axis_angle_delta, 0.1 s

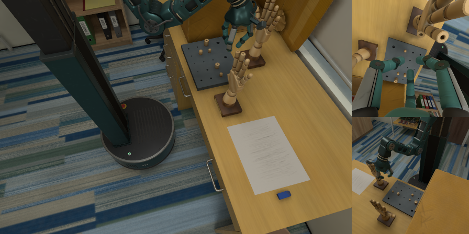R 489 -151 989, -5 -8 -100, -98 18 3, 30, tips 0 -23 153, 20 12 153, -20 12 153. Base. Camera 163 -687 1512, 8 48 -87, 97 -23 -3

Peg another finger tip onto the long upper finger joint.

position: 0.2 1.7 -5.3; rotation: 0.70 -0.32 0.63 3.2; gripper: 3.0; thumb: 0.0 0.0 0.0; index: 0.0 0.0 0.0; middle: -0.1 0.0 0.0
base: 0.0 0.0 0.0
